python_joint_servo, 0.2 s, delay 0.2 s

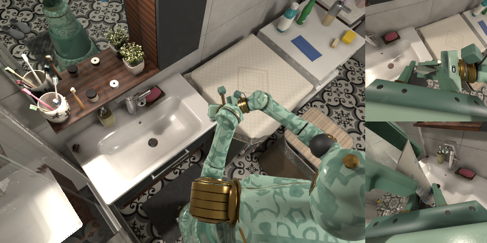R joints 56 -3 -72 52 -89 62 -90, 430 161 1181, -18 85 -50, 98 21 0, 31. L joints 12 -7 -10 131 118 135 -43, 426 156 1264, 62 3 -79, 7 -100 2, 54. Torso joints 618. Camera -90 317 2157, 43 -2 -90, 10 -99 7
right.servo_j([0.980, -0.055, -1.257, 0.903, -1.556, 1.085, -1.569])
right.gripper.move(0.031)
left.servo_j([0.218, -0.121, -0.170, 2.288, 2.059, 2.360, -0.755])
left.gripper.move(0.054)
torso.move(0.618)

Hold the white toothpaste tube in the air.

right.servo_j([0.979, -0.054, -1.257, 0.903, -1.557, 1.085, -1.571])
right.gripper.move(0.000)
left.servo_j([0.213, -0.122, -0.170, 2.290, 2.067, 2.347, -0.746])
left.gripper.move(0.067)
